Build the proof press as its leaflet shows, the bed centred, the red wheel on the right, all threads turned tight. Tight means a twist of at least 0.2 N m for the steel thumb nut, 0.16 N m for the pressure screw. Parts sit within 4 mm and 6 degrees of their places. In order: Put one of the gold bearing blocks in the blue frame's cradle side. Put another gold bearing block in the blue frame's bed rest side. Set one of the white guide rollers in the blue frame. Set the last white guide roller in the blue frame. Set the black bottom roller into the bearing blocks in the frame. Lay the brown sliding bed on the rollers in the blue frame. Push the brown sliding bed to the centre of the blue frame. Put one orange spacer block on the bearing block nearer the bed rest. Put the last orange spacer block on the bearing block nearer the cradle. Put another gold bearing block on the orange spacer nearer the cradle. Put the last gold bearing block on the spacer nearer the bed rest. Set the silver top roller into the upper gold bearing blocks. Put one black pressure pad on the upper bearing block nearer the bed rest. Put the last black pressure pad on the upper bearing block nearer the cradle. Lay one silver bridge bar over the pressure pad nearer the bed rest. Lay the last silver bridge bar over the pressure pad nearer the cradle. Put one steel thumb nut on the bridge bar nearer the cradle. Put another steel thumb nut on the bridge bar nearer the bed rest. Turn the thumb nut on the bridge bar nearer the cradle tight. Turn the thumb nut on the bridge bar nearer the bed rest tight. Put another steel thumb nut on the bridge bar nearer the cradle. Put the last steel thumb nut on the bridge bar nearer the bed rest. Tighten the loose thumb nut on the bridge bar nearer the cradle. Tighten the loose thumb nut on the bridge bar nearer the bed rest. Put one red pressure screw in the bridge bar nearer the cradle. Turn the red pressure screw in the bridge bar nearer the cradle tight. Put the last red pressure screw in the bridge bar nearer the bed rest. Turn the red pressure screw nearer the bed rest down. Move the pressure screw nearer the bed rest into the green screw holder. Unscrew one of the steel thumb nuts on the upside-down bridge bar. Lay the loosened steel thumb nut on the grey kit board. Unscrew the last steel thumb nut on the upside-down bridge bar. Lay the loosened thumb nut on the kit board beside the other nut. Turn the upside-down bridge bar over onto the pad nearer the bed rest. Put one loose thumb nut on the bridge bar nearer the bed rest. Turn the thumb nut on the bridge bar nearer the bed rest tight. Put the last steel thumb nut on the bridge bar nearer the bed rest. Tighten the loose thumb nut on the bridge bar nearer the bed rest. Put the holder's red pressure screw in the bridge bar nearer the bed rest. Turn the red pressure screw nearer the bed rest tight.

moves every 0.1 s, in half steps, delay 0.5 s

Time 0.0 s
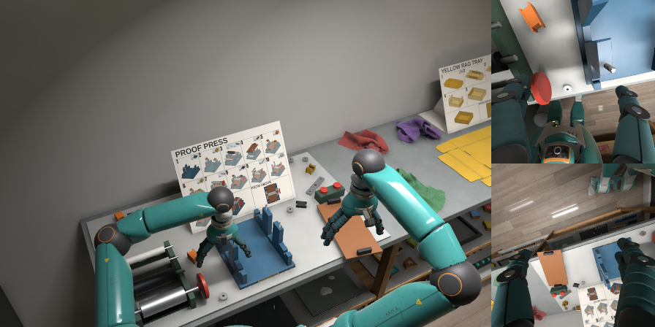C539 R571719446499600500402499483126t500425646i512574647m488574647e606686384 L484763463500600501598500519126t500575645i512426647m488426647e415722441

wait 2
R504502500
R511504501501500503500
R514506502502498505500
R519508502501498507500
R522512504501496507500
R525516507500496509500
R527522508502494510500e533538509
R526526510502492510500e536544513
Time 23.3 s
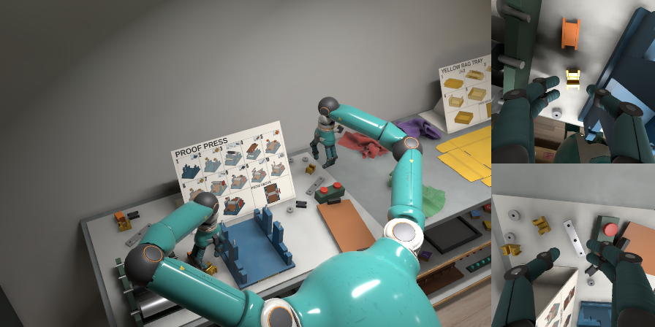C539 R573764579501600500556500417040t500471646i512528647m488528647e631719535 L472777473499600500572500570040t500529645i512472646m488472647e446701406

R470546583499454502500 L499548502500498500500
R480546561502466501500 L500528500t500489500i500511500m500511500
R489542532502482501500 Lt500495498i500503499m500504499
R496526514 L499500497t500485493i500512495m500511495
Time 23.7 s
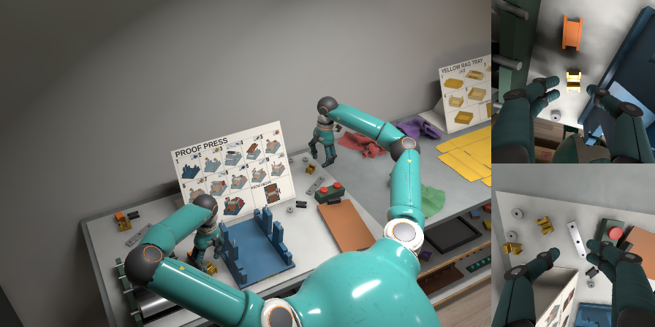C539 R572766583500600500563500422040t500471646i512528647m488528647e630719535 L472781473500600500569500572040t500529645i512472646m488472647e445702406

L498498499t500475486i500519491m500519491
L500496500t500474486i500519491m500519491
Lt500473486i500522491m500522491
Lt500474487
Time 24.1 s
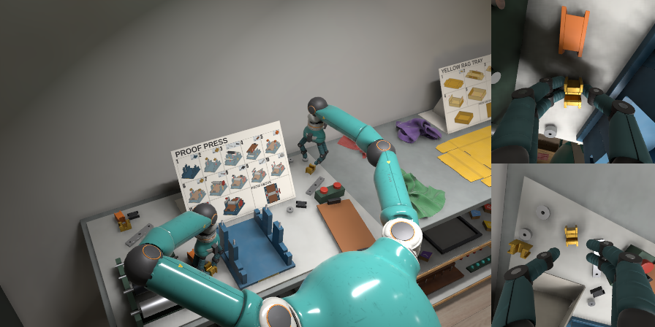C539 R567776598500600499582499442040t500471646i512528647m488528647e613725539 L472789474500600500568500573022t500520646i512481647m488481647e444705409

L500498500
hold
R500500500
R502516501 L500482500499502497500
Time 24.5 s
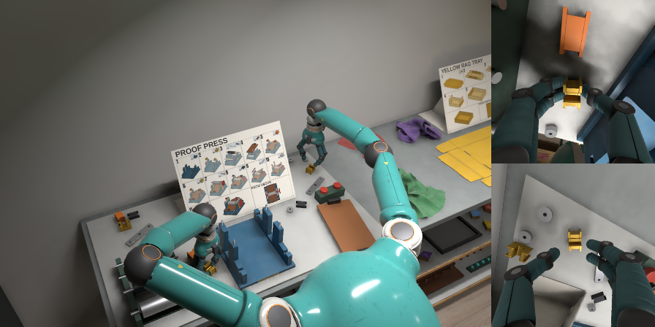C539 R566778599500600499583500444040t500471646i512528647m488528647e611727539 L471789473500600500568500573019t500517644i512482646m488482646e444705409

R506544501501502498500 L500452500499506497500e507480486
R509558500501504498500t500509500i500491500m500491500 L501424503501514494500
R506554501t500513500i500488500m500488500 L504406506500520491500
R500538500t500513500i500488500m500488500 L512400512501524489500
R498518499t500504499i500496499m500496499 L523402522502526487500
R500502500t500512494i500491496m500491496 L537416535502526487500e521474530
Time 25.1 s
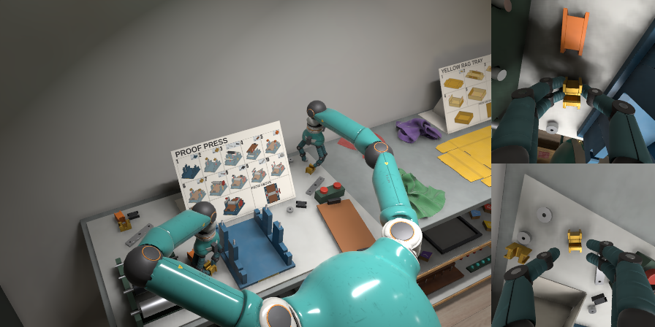C539 R567781599500600500582500443040t500471646i512528647m488528647e611728539 L471786473501600499569500572019t500517644i512482646m488482646e444705409

R500498500t500522489i500483493m500484493 L551436551502526487500e527474550
R500496500t500527486i500480491m500480491 L552464549502520490500e524484551
Ri500479491m500479491 L536498532503512495500
Rt500527486i500478491m500478491 L517512515502506496500
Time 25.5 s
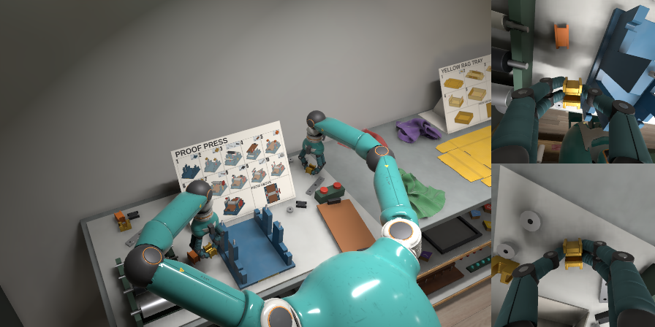C539 R568790599500600500582500442021t500481646i512519647m488519647e614732540 L474765475508600499579494560019t500517644i512482646m488482646e446700405

L506508505
R500498500
hold
hold
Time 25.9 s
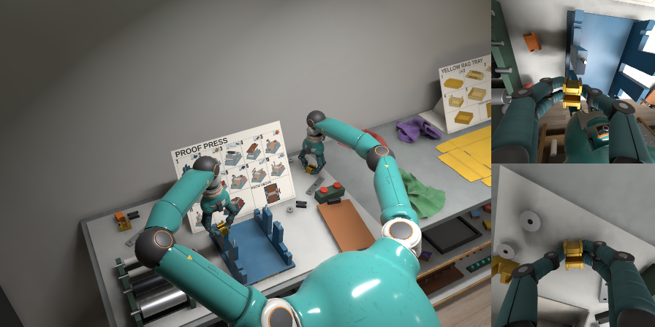C539 R568791599501600500582499442019t500482645i512518646m488518646e614732540 L484754485516599499588486546019t500517644i512482646m488482646e451696414

R500460500499494502500 L502506496498500504500
R499420497499486502500 L503512493497502507500
R495396487497478501500 L503512495t500475488i500523490m500523490
R490392471496472503500 L501510498
R478402448496468503500 L503506504
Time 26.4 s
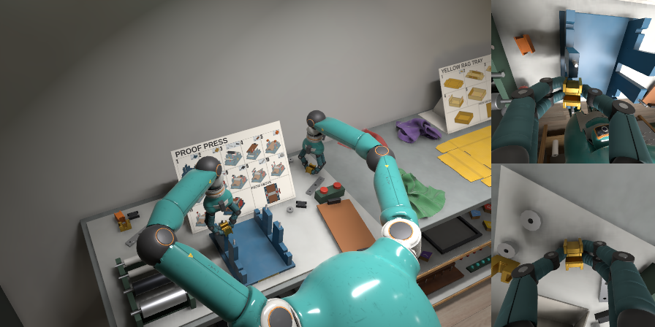C539 R568790599501600500582500442019t500482644i512518646m488518646e614732540 L485755486517599499588485544019t500517644i512482646m488482646e451696416

R469420426496468503500 L505502504502500501500
R459446410496470503500e525468490 L504500502505498503500
R453464398496470505500 L503502499506498505500
R453476394496472505500 L503504499506500512500
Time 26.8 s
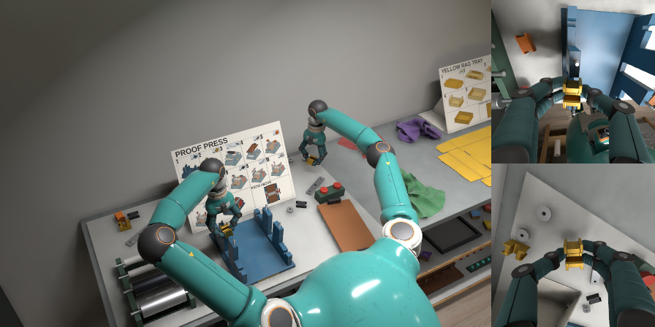C539 R567776598499600499587500451019t500482644i512518646m488518646e612726539 L486757485514599497589489544019t500517644i512482646m488482646e452696417

R453482394498474504500 L503506499503500517500
R451484393498474504500 L503502499500498513500
R449484392496474505500
R449484392496474505500 L500500500500500500500
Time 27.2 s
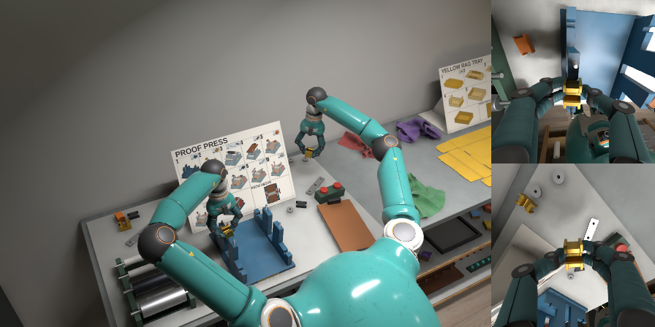C539 R560758583497600496596501473019t500482644i512518646m488518646e616718537 L486758486513599499589489544019t500517644i512482646m488482646e452696417

R449484392497474505500e476482495
R449484392497474505500
R451484393496474505500
R450484395497474505500
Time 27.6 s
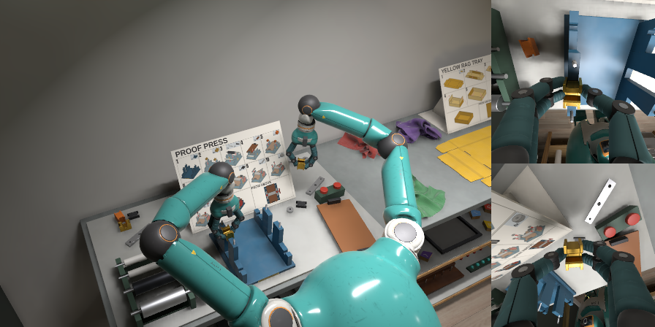C539 R549753559496600494600504494019t500482644i512518646m488518646e619715536 L486759486503600501589496545019t500518644i512482646m488482646e453694418

R450490395497472505500
R452504395497470505500
R457520404497468507500e452500495
R473540441497478505500e473510501 Le496506500
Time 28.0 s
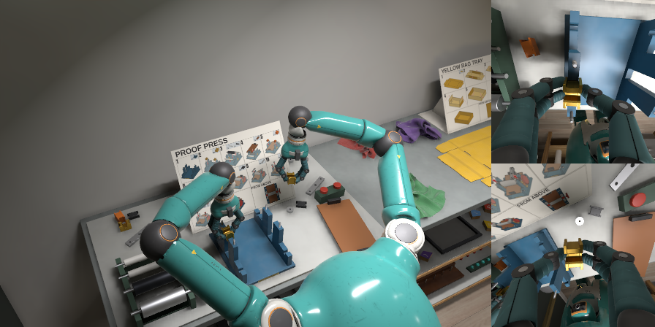C539 R538750535494599491599508514019t500482644i512518646m488518646e614712535 L486760486503600501589497545019t500518644i512482646m488482646e453694418

R490550480498488504500
R499534497
hold
R500498500
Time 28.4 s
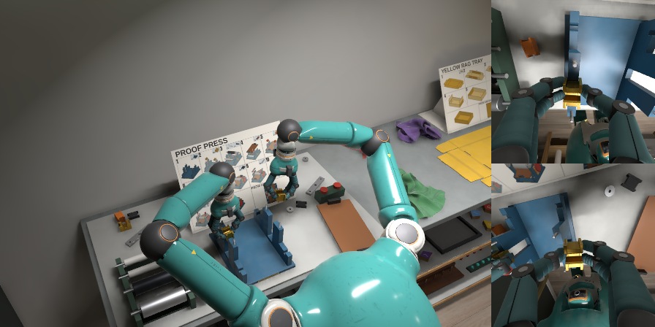C539 R527748511492599488593512534019t500482644i512518646m488518646e602710534 L486759486503600501589496545019t500518644i512482646m488482646e453694418

hold
R499502502 L500502500499500502500
R500506504499502497500t500526487i500477490m500477490 L500520500497500507500
R500510504501502494500 L503544499494498513500
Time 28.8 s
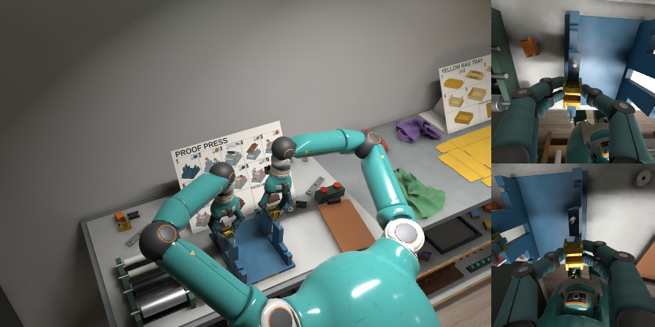C539 R523757503491599486588515545019t500482644i512518646m488518646e598713534 L486760486503600501589496545019t500518644i512482646m488482646e453695418

R501512503 L503562499496498509500
R499510502 L500570500498500504500
R496504500 L500566500e496518518
R494502499 L501556498t500481492i500517493m500518493e498514514
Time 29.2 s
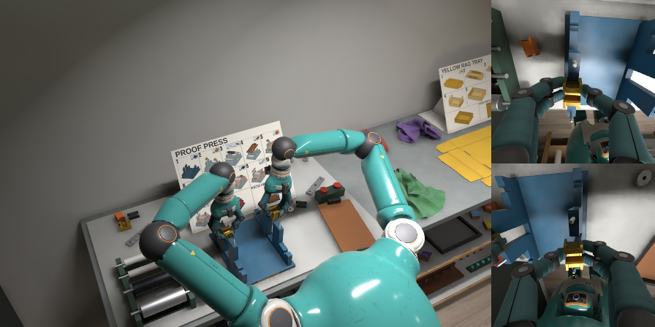C539 R523757503490599486588515545019t500482644i512518646m488518646e598713534 L486760485503600501589497545019t500518644i512482646m488482646e453695418

R498502499504500502500 L500538500t500493498i500506498m500506498
R498504499507502503500 L500524500t500501500i500499500m500499500
R499504497512502497500 L500510500t500502500i500498500m500498500
R497506496515502492500 Lt500503500i500497500m500497500
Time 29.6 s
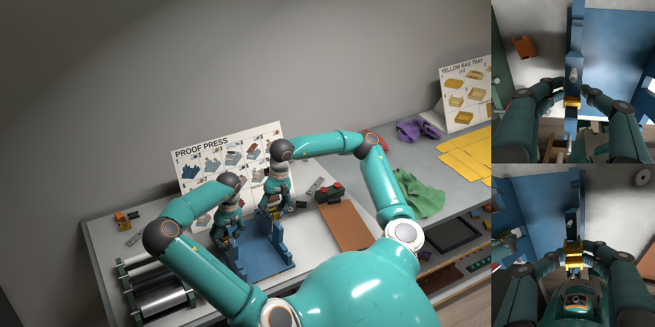C539 R523759503493599486589512544019t500482644i512518646m488518646e597714535 L487774486496600498589504545019t500518644i512482646m488482646e453699424

R496504498512500494500 Lt500503500i500496500m500496500
Lt500505500i500495500m500495500
L500500500
Lt500504500
